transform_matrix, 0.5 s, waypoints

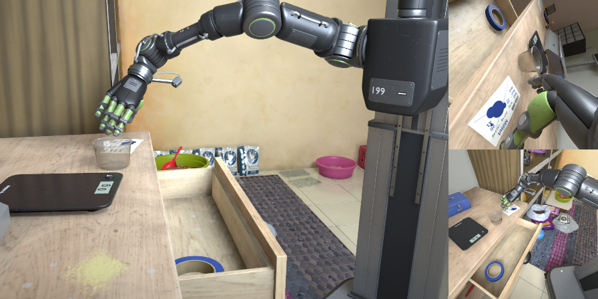R 533 -498 210, 23 -35 -91, 80 61 -3, 83, tips 16 -17 107, 25 115 102, 7 117 105, -11 114 104, -33 110 81. Camera 1149 438 473, -70 -66 -28, -69 73 0
matrix: -0.560 0.796 0.232 0.533 0.716 0.605 -0.348 -0.498 -0.417 -0.029 -0.908 0.210; gripper: 0.083; thumb: 0.016 -0.017 0.107; index: 0.025 0.115 0.102; middle: 0.007 0.117 0.105; ring: -0.011 0.114 0.104; little: -0.033 0.110 0.081

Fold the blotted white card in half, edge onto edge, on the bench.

matrix: -0.554 0.801 0.228 0.537 0.720 0.598 -0.351 -0.501 -0.417 -0.030 -0.908 0.171; index: 0.025 0.118 0.099; ring: -0.012 0.117 0.101
